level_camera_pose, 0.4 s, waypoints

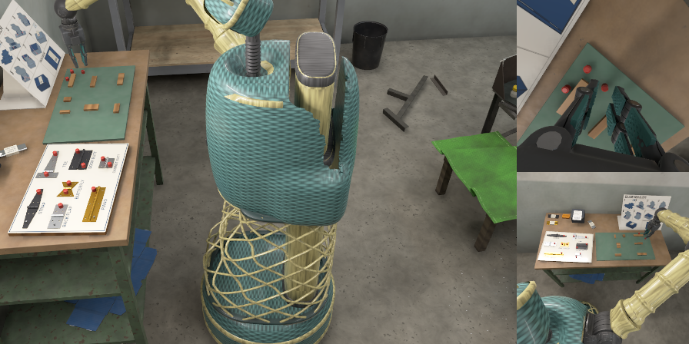R -746 1135 1958, 0 100 0, 88 0 47, 24. Base. Camera 1208, 0 67 74, 100 0 0
R314784739500600500588500547024 B500500500

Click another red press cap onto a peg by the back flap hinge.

R313786741501600500588499547024
